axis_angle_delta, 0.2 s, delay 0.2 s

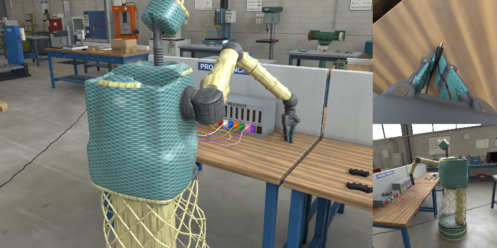R 801 -431 20, -8 -5 -100, -55 83 0, 13. Base. Camera -1195 -770 774, 84 44 -32, 45 -89 -2

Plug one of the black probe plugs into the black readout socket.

position: -2.8 -0.8 3.4; rotation: 0.02 -0.01 -1.00 1.0; gripper: 0.0
base: 0.0 0.0 0.0
